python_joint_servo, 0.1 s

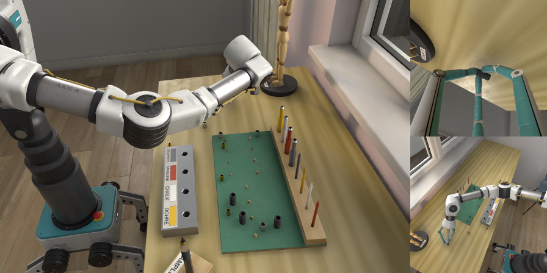R joints 73 18 -72 60 -86 66 31, 667 115 770, 1 56 -83, -100 -1 -2, 10, tips 0 -7 198, 12 7 200, -12 7 200. Torso joints 264. Base. Camera 499 -843 1411, 4 76 -65, 99 -12 -8
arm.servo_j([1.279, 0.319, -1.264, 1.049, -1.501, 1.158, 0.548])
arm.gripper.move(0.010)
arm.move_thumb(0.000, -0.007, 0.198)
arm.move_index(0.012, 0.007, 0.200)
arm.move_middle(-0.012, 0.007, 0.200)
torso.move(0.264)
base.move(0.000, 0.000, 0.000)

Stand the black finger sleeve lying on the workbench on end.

arm.servo_j([1.121, 0.396, -1.127, 1.094, -1.370, 1.082, -0.149])
arm.gripper.move(0.000)
arm.move_thumb(0.000, -0.004, 0.197)
arm.move_index(0.001, 0.002, 0.196)
arm.move_middle(-0.001, 0.003, 0.195)
